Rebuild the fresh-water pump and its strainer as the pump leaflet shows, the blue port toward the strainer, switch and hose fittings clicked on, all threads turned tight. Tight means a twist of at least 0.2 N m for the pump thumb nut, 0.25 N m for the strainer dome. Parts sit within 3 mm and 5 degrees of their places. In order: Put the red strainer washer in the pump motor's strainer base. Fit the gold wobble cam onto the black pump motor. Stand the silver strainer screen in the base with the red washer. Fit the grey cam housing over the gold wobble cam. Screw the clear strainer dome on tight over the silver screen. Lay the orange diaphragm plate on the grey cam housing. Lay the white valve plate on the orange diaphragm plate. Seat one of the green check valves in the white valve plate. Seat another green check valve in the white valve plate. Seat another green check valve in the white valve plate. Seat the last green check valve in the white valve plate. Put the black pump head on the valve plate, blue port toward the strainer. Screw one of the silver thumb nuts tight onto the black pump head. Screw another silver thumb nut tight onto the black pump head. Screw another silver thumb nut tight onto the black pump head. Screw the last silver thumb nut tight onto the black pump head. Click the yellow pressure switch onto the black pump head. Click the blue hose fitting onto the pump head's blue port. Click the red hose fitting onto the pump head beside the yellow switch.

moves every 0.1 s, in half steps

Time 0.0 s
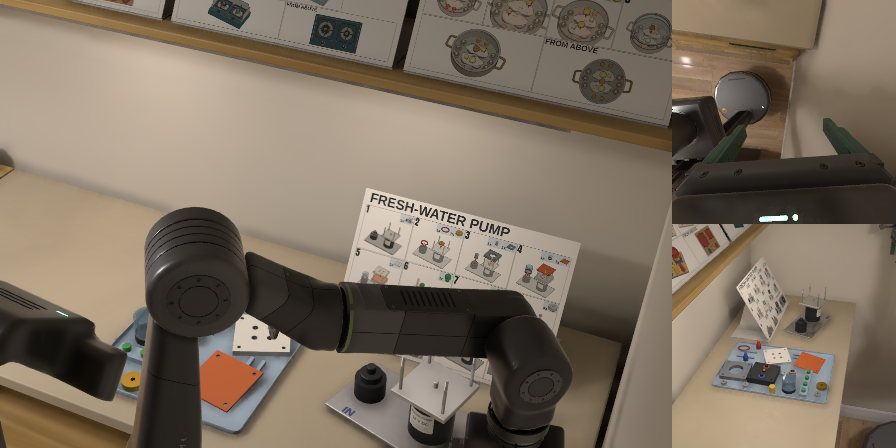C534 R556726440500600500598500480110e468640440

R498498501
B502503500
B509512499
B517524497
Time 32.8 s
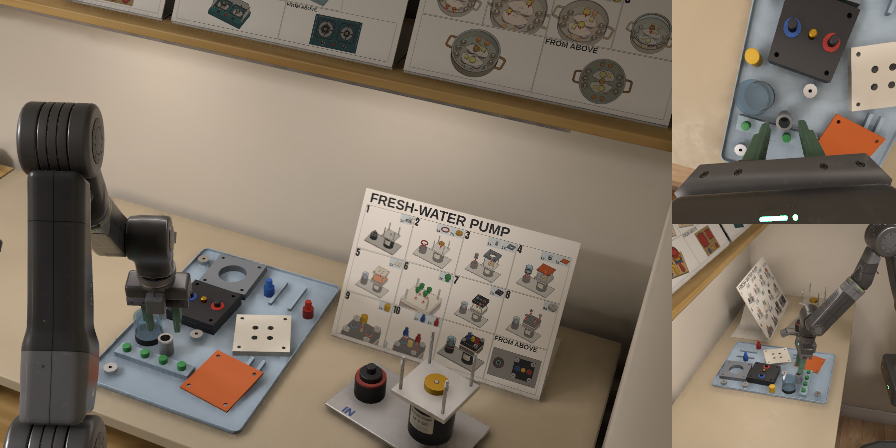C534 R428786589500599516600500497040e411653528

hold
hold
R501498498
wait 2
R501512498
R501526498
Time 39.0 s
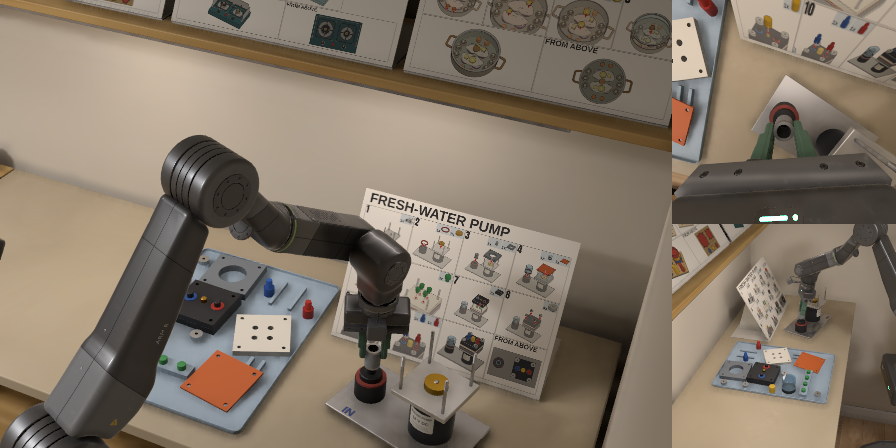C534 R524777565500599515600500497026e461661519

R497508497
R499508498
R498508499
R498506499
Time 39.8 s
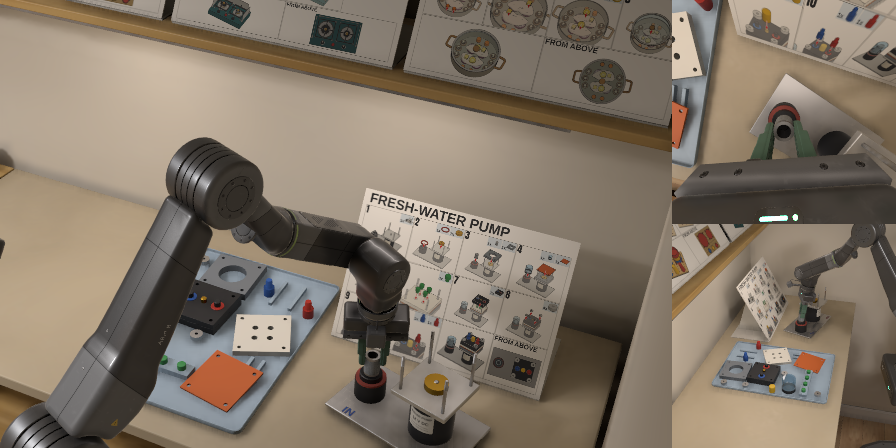C534 R525781564500599515600500497026e463663520

hold
R496498499501500498511
hold
R496498499500500500500
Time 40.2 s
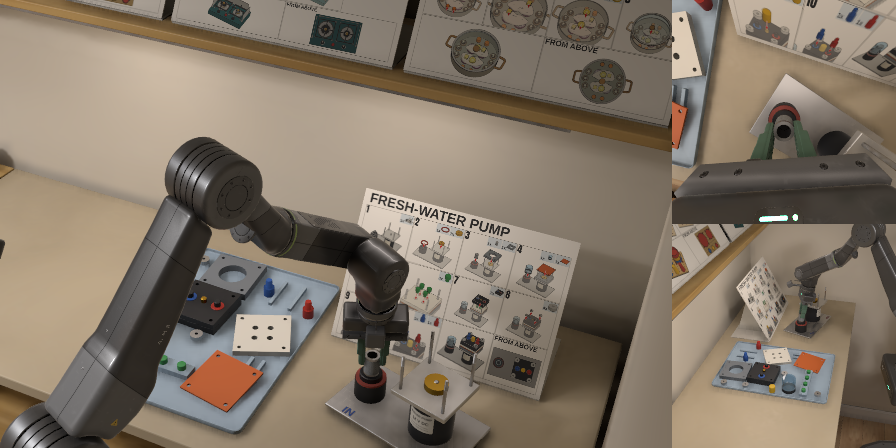C534 R524781564501599516600500497026e462663520

hold
hold
hold
hold
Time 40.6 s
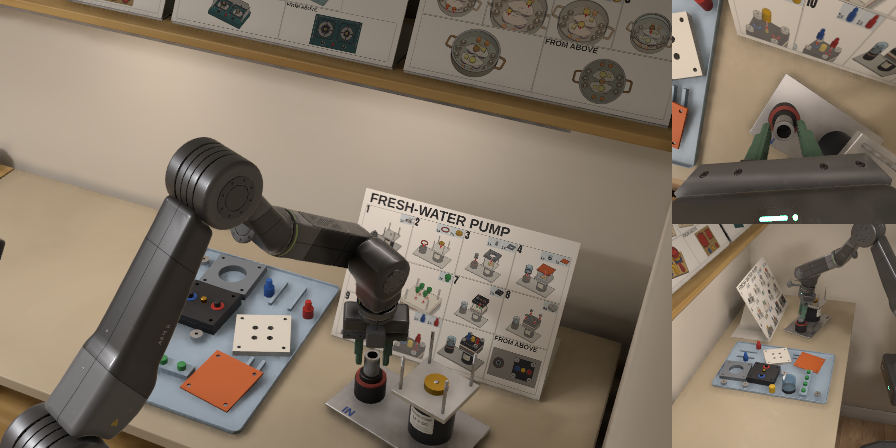C534 R524781565500599515600500497037e463663520

hold
R499488498
R499468498
R498440499
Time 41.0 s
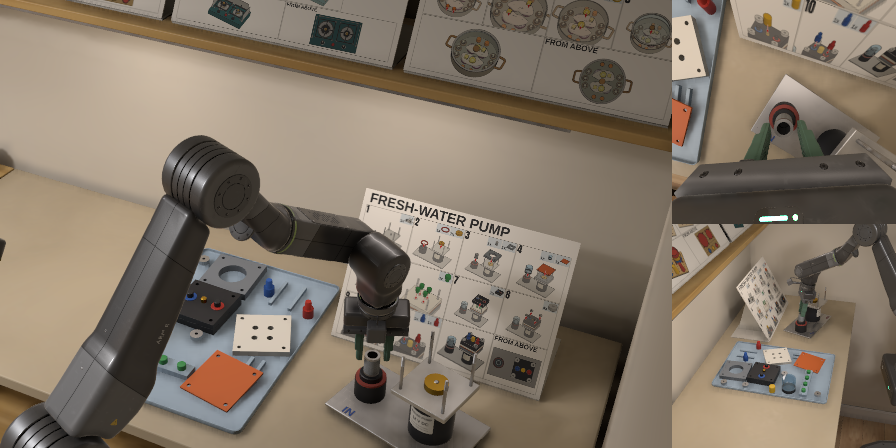C534 R525777564501599516600500497037e462661519

R496416499
R496400499500500500537
R496392499
R481420518500502500500
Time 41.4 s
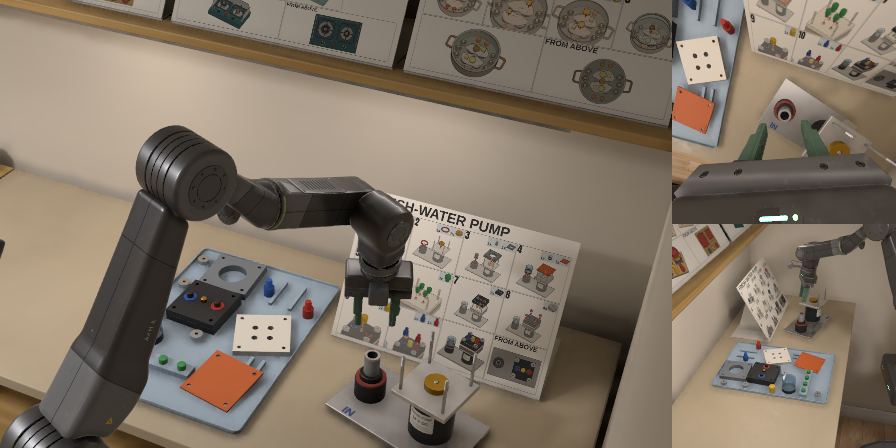C534 R524756565501599516600500497059e455655513

R456474548498506499500
R437516574496508499500
R431530581496508499500
R432532579498508499500
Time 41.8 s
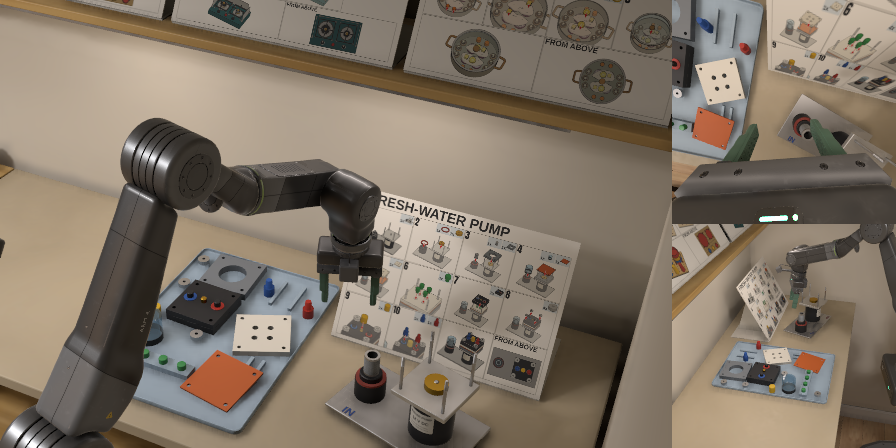C534 R511759580502599513600499491074e449655518

R432532577498510499500
R432532577498510499500
R430530577498508499500
R430530577498508499536
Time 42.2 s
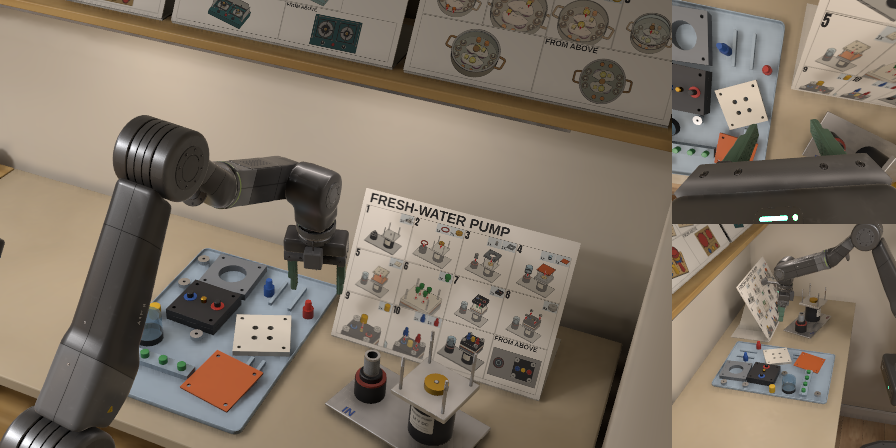C534 R497766597503599511599498485074e444659529

R432530579498510499500
R432530579498510499500
R432530577500508500500
R432530577500508500500
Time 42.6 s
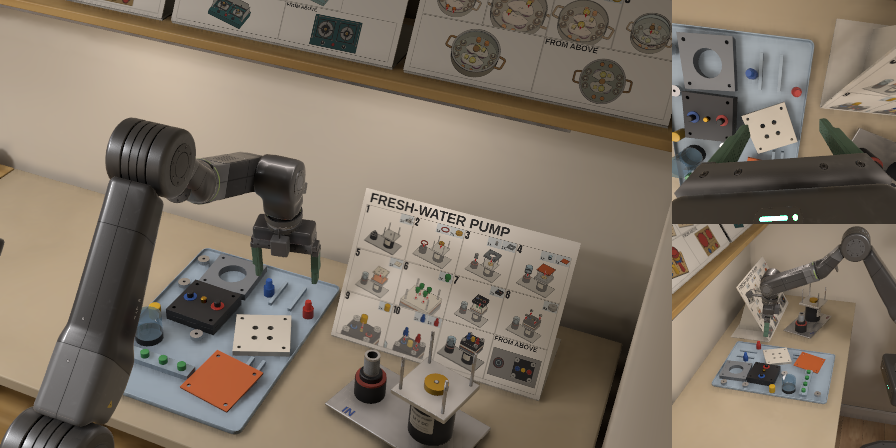C534 R483773615505600509597498478109e438666540

R434530578498508501500
R432530577498508501500
R432530577498510499500
R432530577498510499500
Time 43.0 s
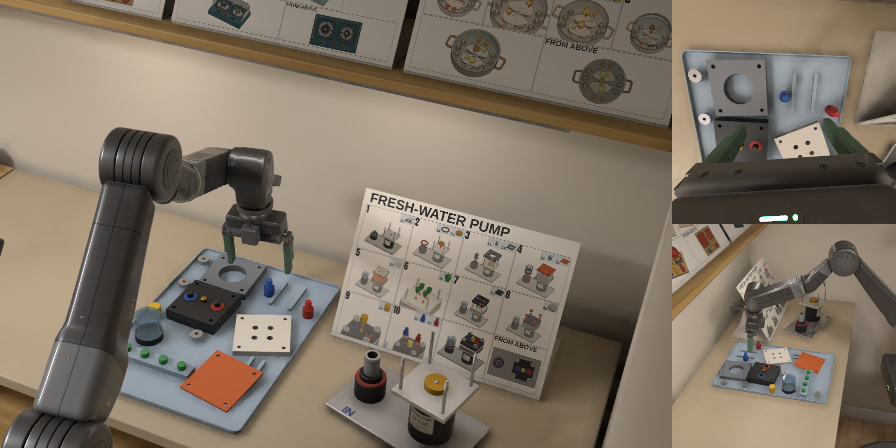C534 R468779632505600506596497471110e432676552

R434532578498508499500
R437534574498508499500
R443538566498508499500
R459538547500506500500
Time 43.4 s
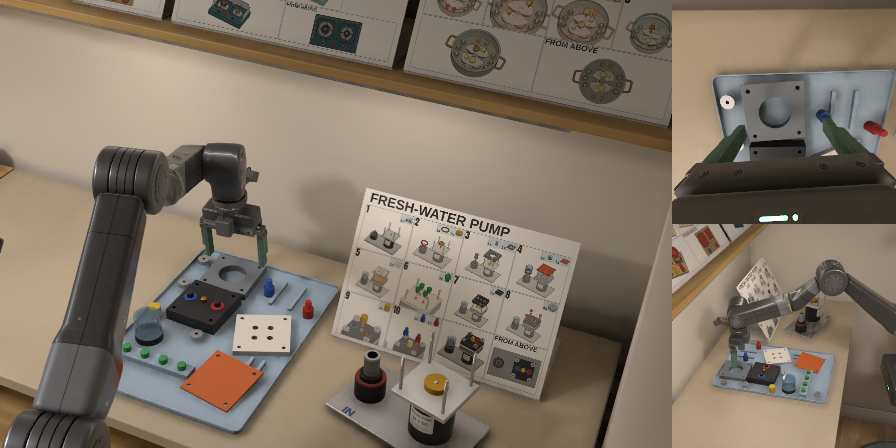C534 R455788647506600503594496465110e425690564

R477534523
R492522506
R500508500
hold
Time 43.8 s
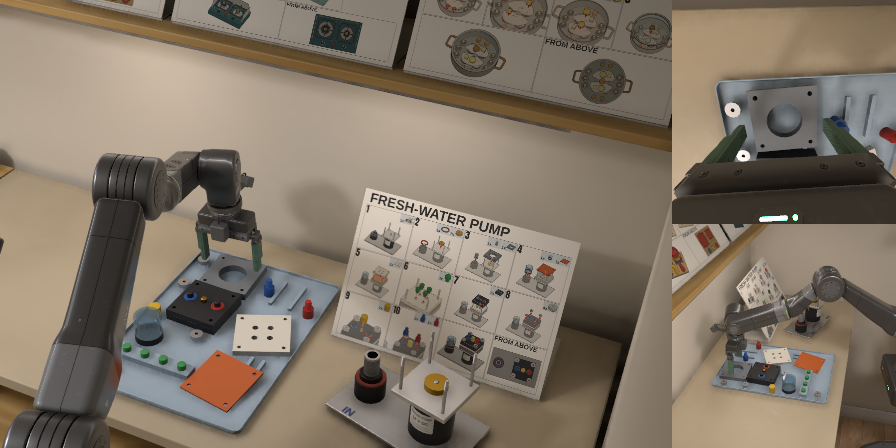C534 R453792649506600504594496465110e424695567

R501498498
hold
hold
hold
R503498497
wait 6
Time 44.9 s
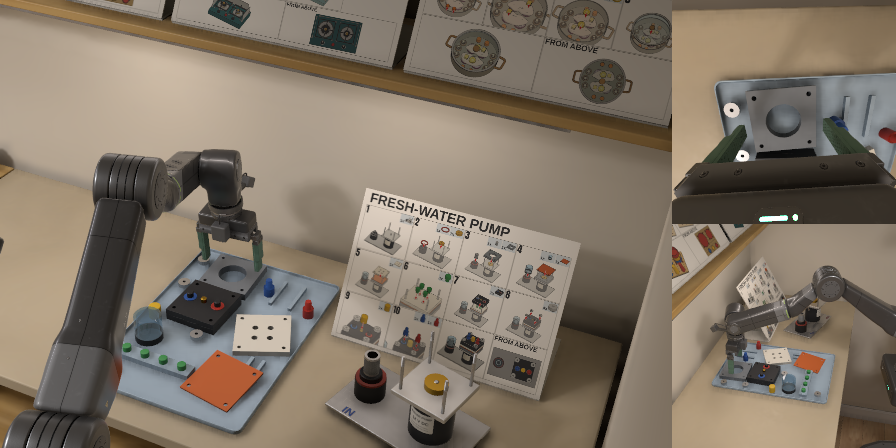C534 R454792649506600504594496465110e424695567

R500512500
R498524501
R498526499
R500518500500502500500
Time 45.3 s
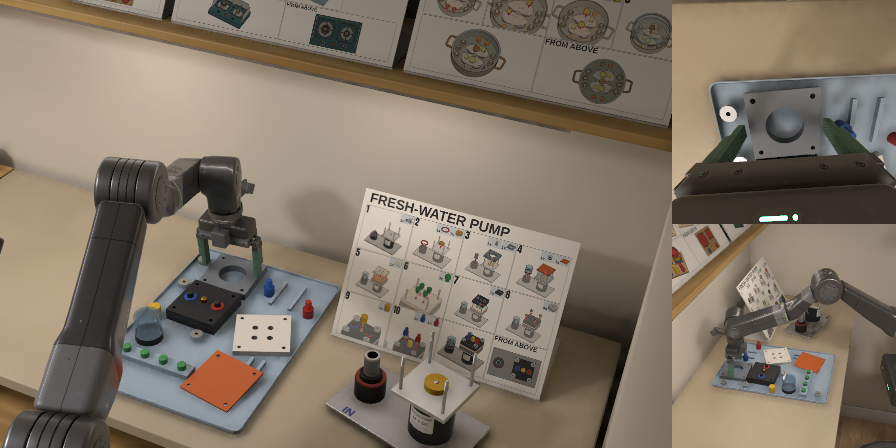C534 R454796650506600504593496465110e424697568

R502512499
R503508497
R503504495501500502500
R503500495
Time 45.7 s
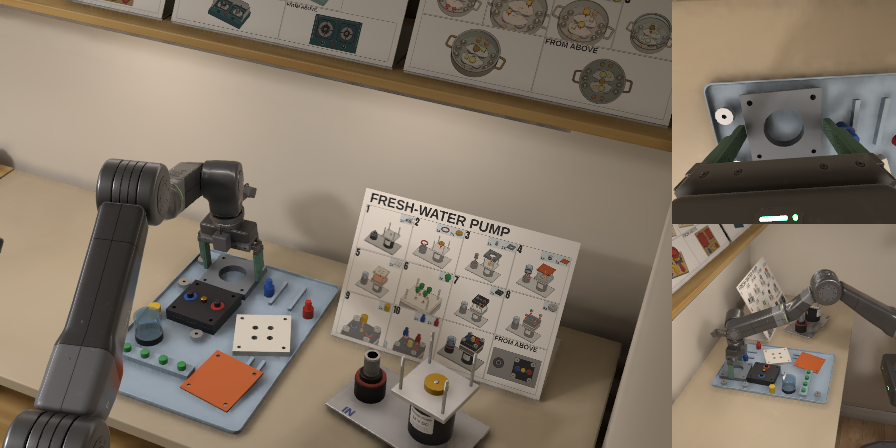C534 R454798649505600504593497464110e424698568

R505500497501500502500
R503500497501500504500
R503502497501500504500
hold
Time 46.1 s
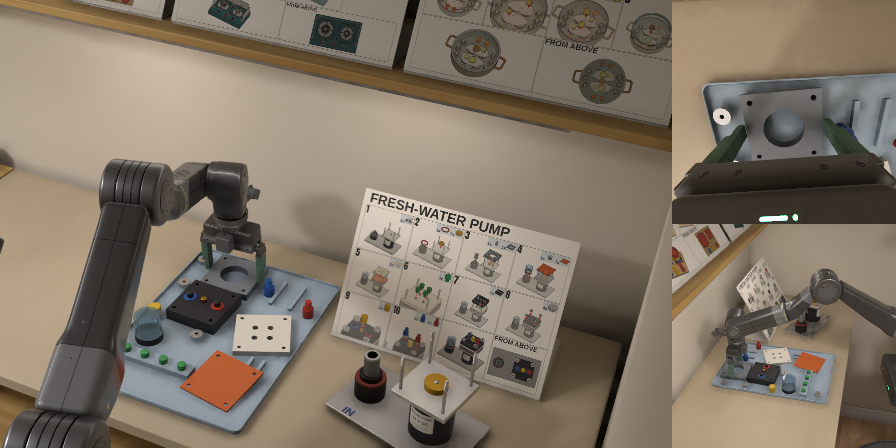C534 R455799649502600505593500464110e426698568

R501502498
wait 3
R499498498500500500490
R499498498500500500490
R501498498502500501484
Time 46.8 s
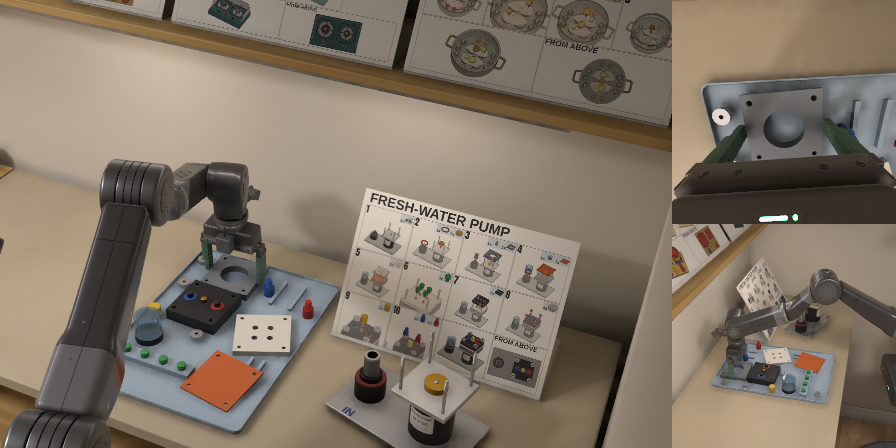C534 R455799649502600504593500464110e426698568

hold
hold
hold
R499496498
R499486498
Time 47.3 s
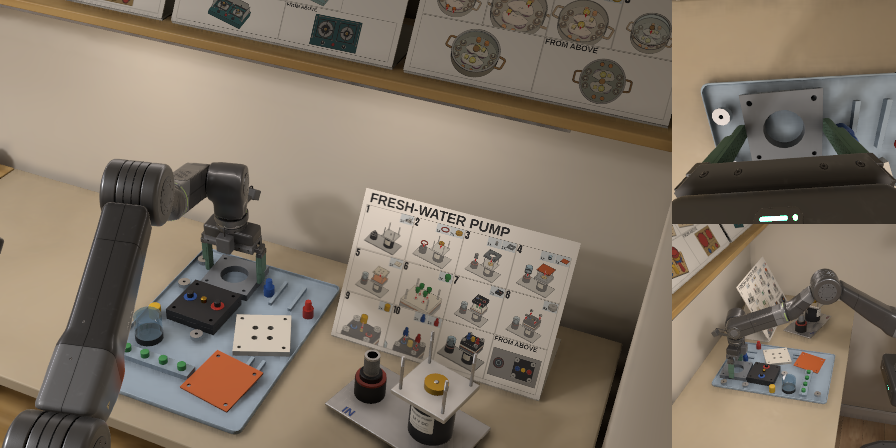C534 R455799649502600505593500464109e426698568

R500470500
R500448500
R504432493
R522428473500502500500
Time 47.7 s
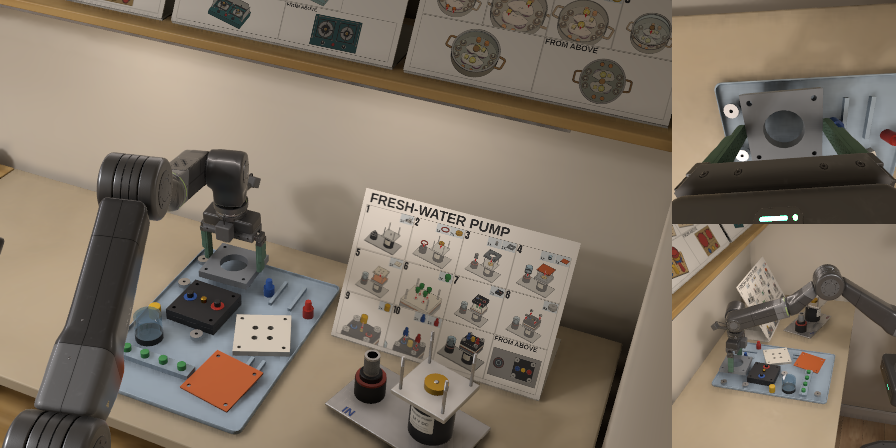C534 R455790649502600505593500464109e426693566

R542432449498504499500
R558446430500506500500
R563458424500506500500
R568464421498506499500
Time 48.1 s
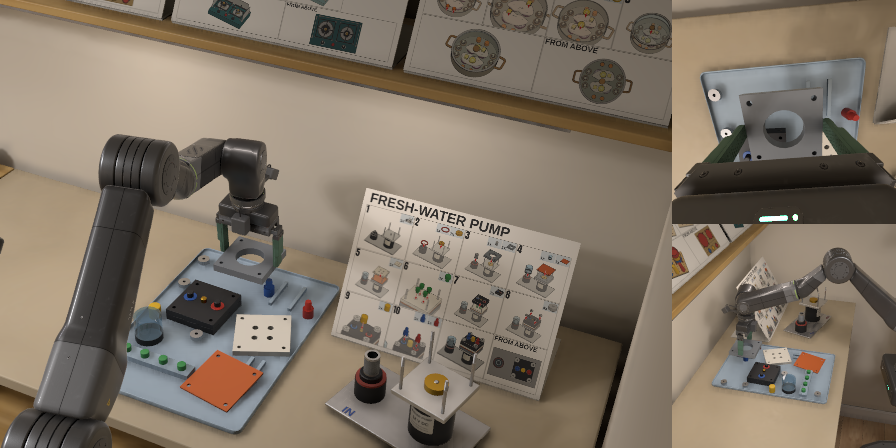C534 R466778636502600505592500461109e431680556

R568466423498506499500
R568466423500506500500
R568464421500506500500
R568464421500508500500
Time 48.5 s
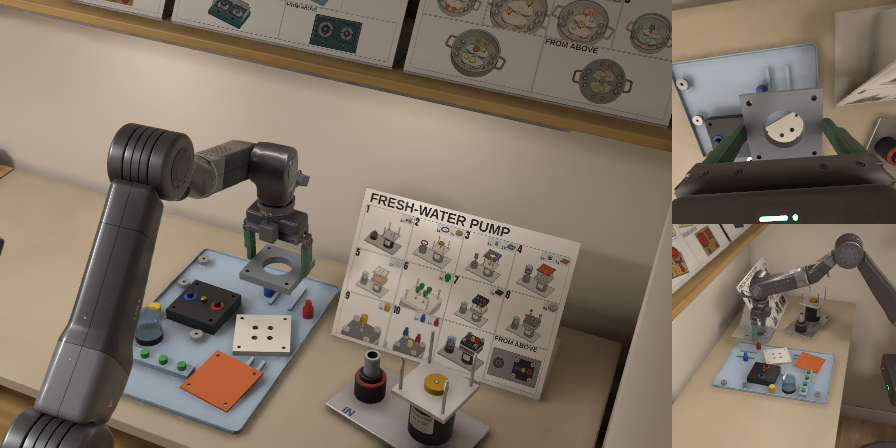C534 R481771619502600505590500457109e438670545

R566466422498508499500
R565466424498508499500
R567464425500506500500
R568464423500506500500
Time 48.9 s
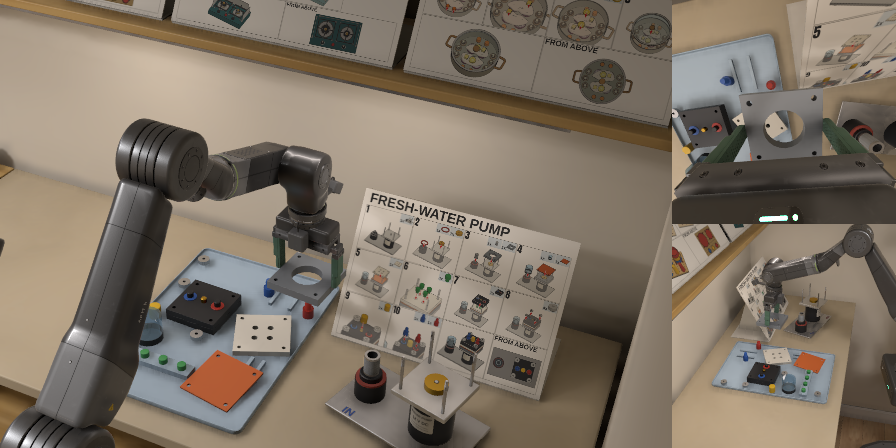C534 R496764603502600505587500452109e444663535

R568464423500508500500
R568466423498508499500
R568466423498506499500
R565464424501506498500
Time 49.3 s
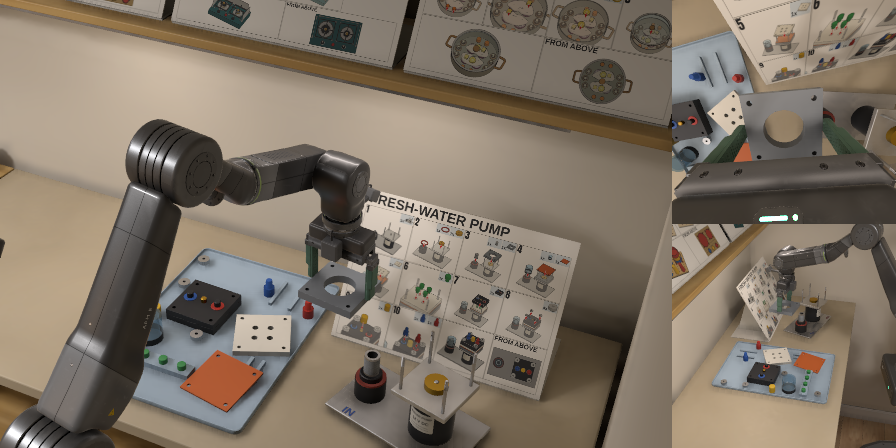C534 R511757587502600504585500447109e449659526

R566466422501506498500
R568468423498508499500
R568472423498508499500
R568478421500506500500
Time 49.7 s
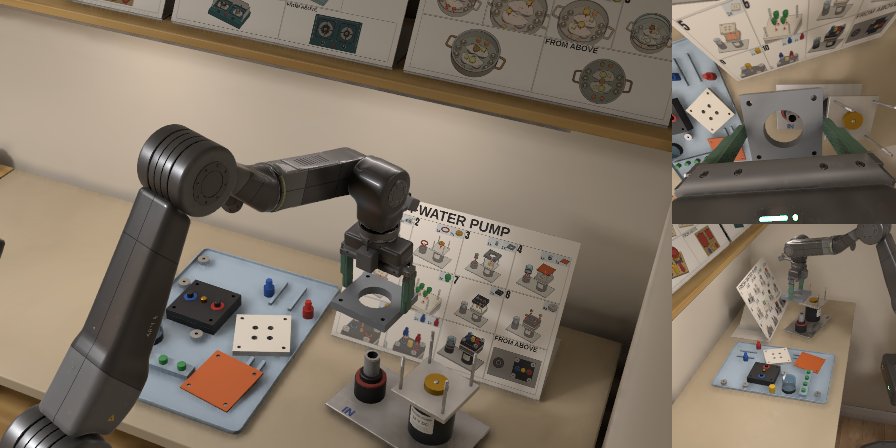C534 R527751570503600504582500443109e455657518

R569484419500506500500
R569488419500508500500
R568490421501508498500
R565496426499506498500
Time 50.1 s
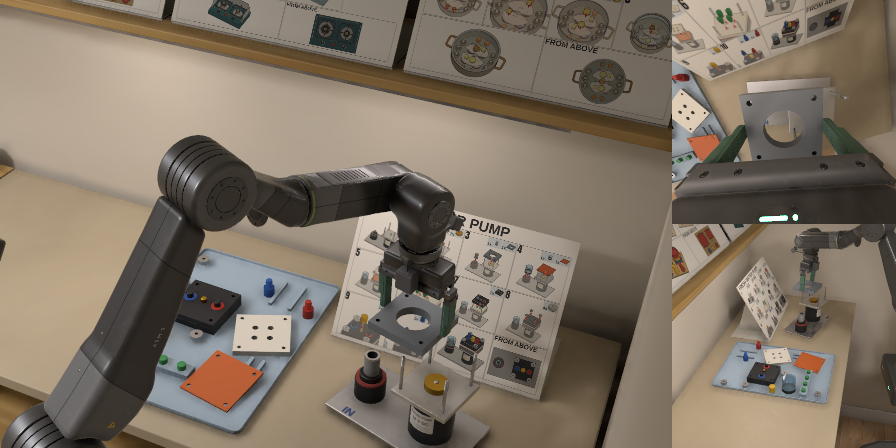C534 R542748553503600505579501439109e462658511

R556504436498506499500
R536512456
R517518475
R504510491
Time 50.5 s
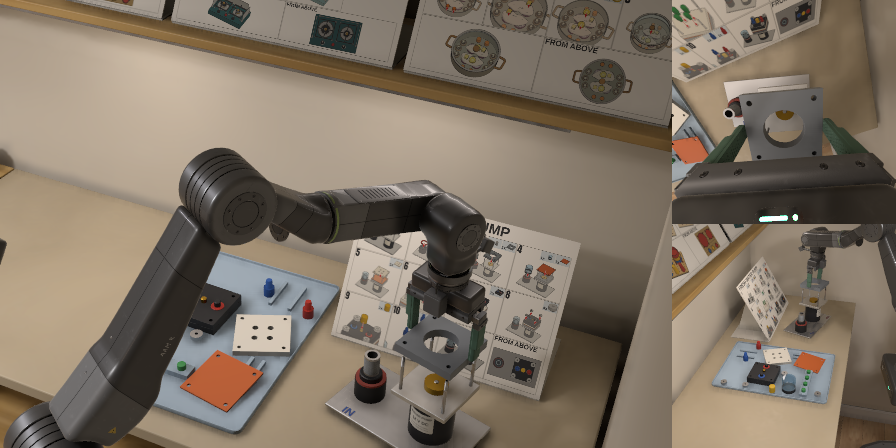C534 R551751543503600504577500436109e468661508

R499502498
hold
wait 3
R496496499
R494496498
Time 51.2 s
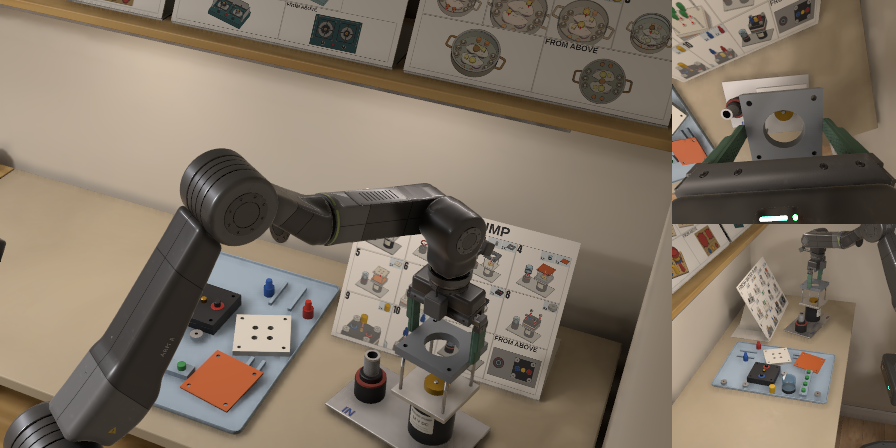C534 R551752543503600504577500436109e468661508

hold
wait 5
R498498499
R498502499
R496506499
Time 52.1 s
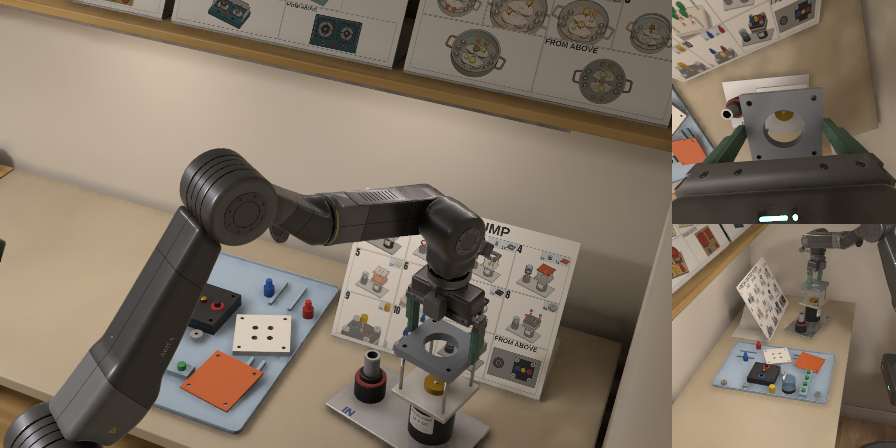C534 R551752543503600504577500436109e468661509

R496506499
R497506497
R499506498
R499506498
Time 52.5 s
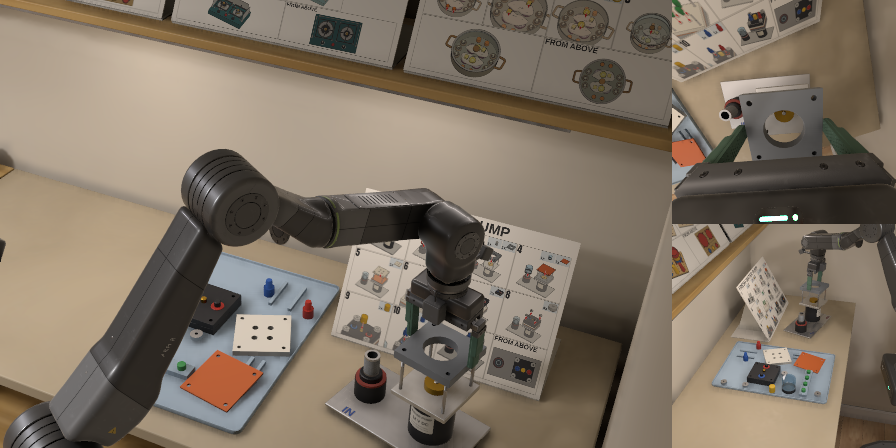C534 R551754543503600504577500436109e469661509

R496506499
R496504499
hold
hold
hold
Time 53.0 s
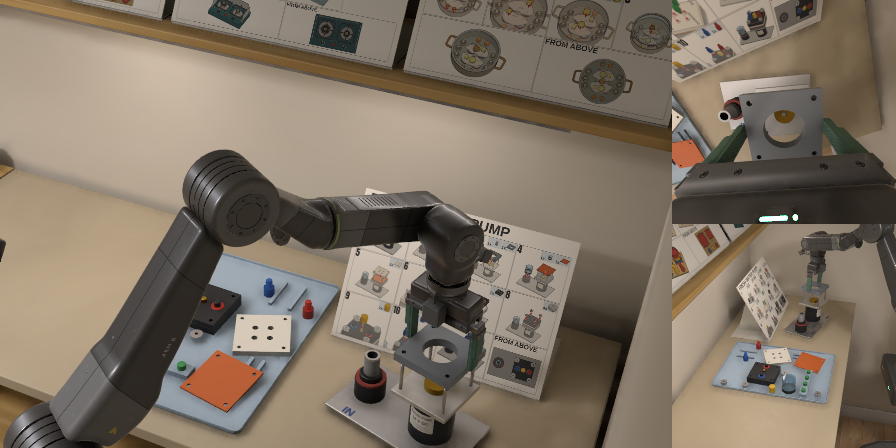C534 R551755544503600504577500436109e469661509

R497514497
R497532497
R498542499
R498542499
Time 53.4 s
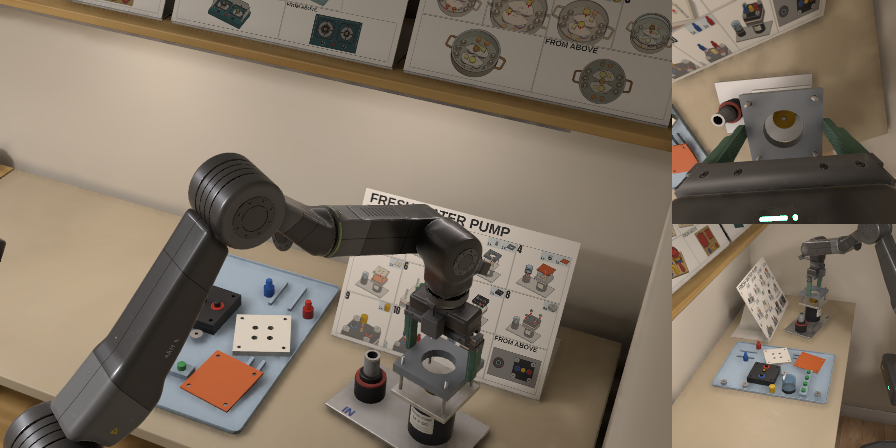C534 R551763544503600504577500436109e471663510

R496544499
R497542497502500499500
R497532497
R497520497500500500510
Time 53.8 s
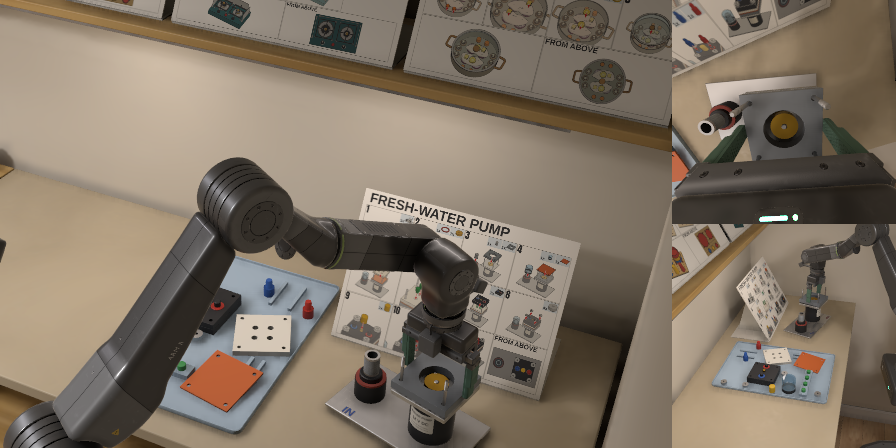C534 R551771543503600504577500436109e473666512

R498508499
hold
R495496497
R493494494
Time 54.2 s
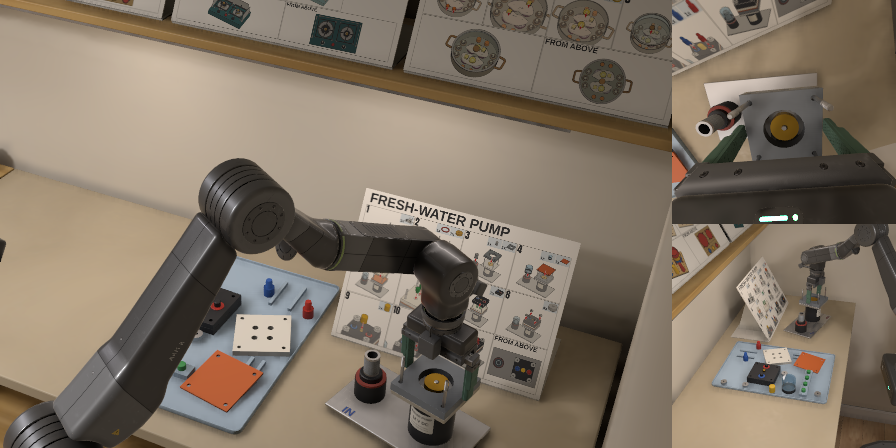C534 R551772543503600504577500437110e474666512

R492494492
R492494492
R494494492
R494494492
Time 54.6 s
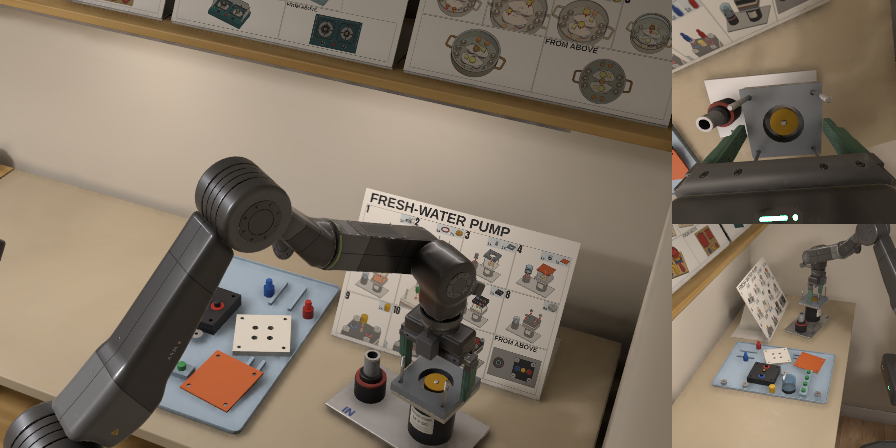C534 R550771542503600504577500437110e473665511

R494492492
R493490494
R495486497
R497480497
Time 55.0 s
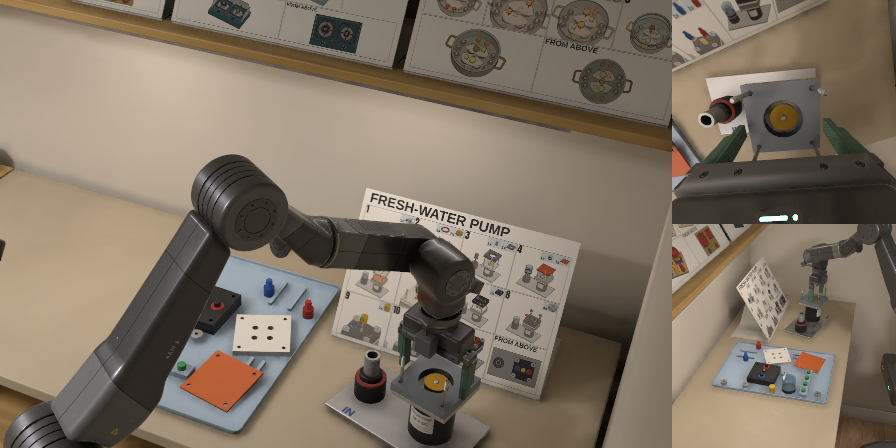C534 R549769541503600504577500437110e472664510

R497474497
R499472498
R498480499
hold
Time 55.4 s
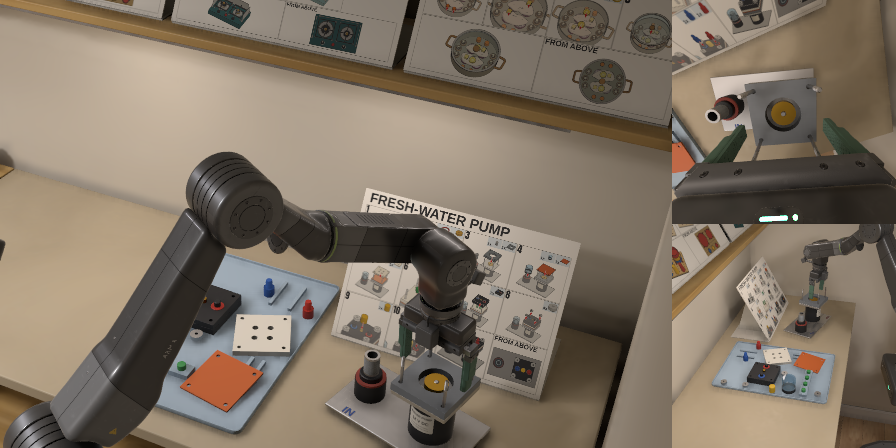C534 R549764541503600504577500436110e470662509

hold
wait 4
R499466498
R492436500500500500463
R462436513500496500500
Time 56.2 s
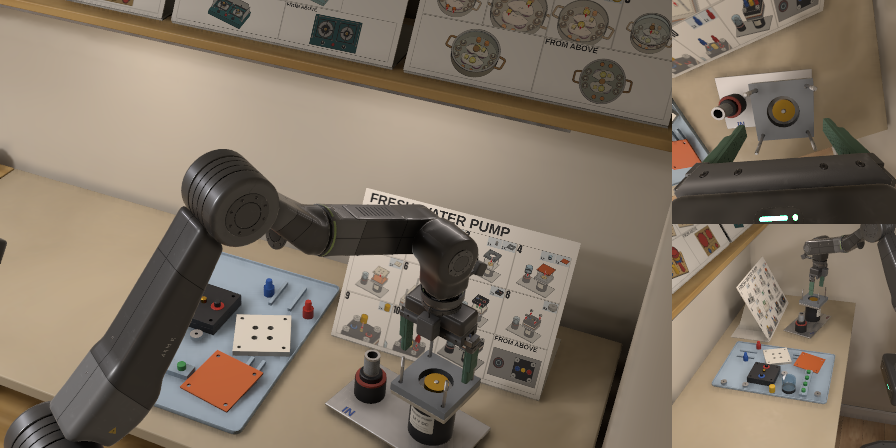C534 R548758541503600504577500436110e468660508

R430456529500492500500
R411478539500488500500
R404494541499488502500
R400502542499488502500
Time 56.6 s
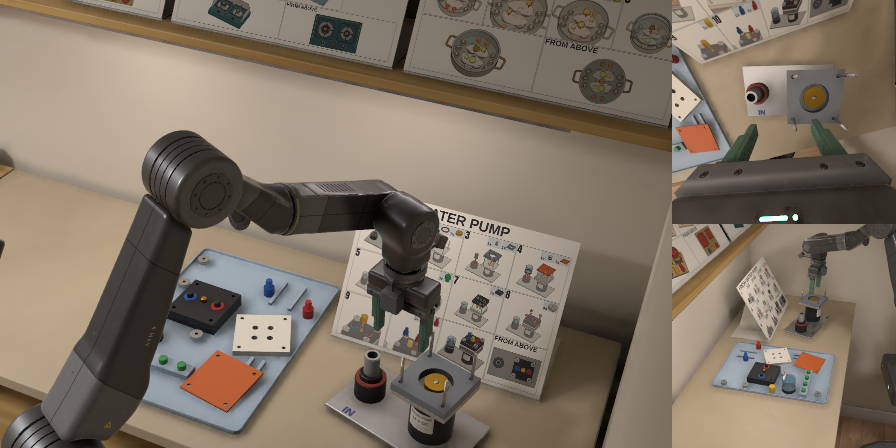C534 R531752549503600504582500442073e456653508

R400504542500488500500
R400508542500488500500
R402514543499488502500
R403518541498488501500
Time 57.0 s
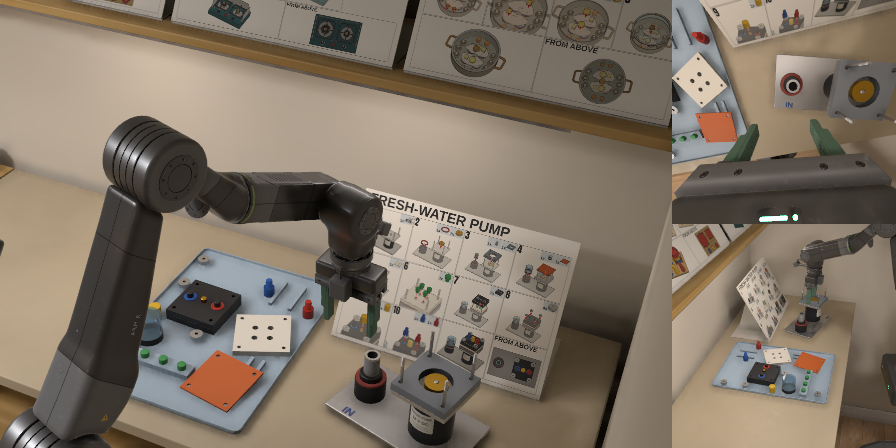C534 R511755558502600504587500450073e445649509

R403520541498488501491
R403520541499488502500
R404522541499488502500
R404522541500488500500
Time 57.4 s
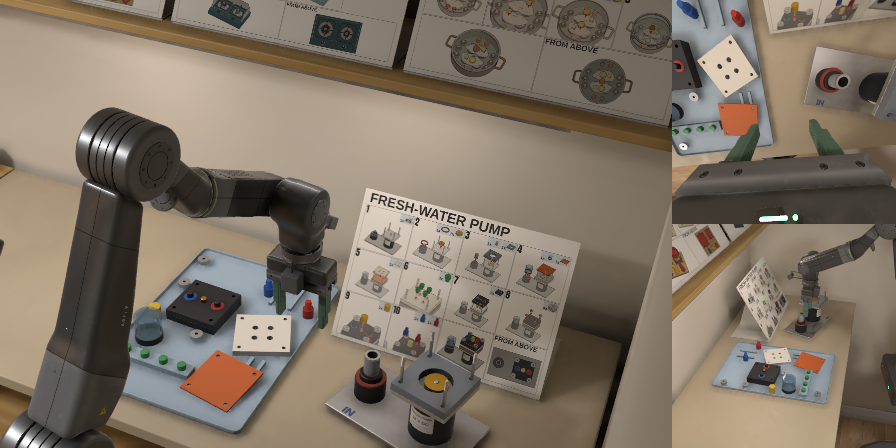C534 R490759567502600502591500458064e436648512

R403522541500488500500
R403522541501488502500
R404522541499488502500
R404522541499488502500
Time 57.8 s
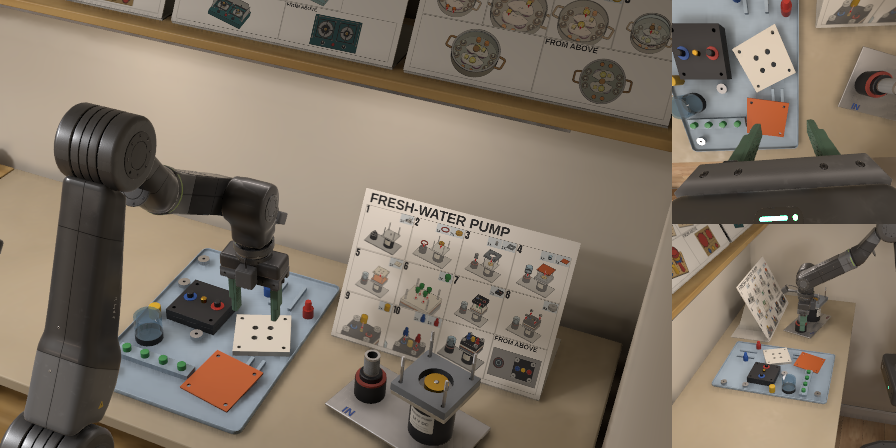C534 R469765576501600502594499466064e428648516

R404522541499488502500
R404522541499488502500
R405522539500488500500
R405522539500488500500
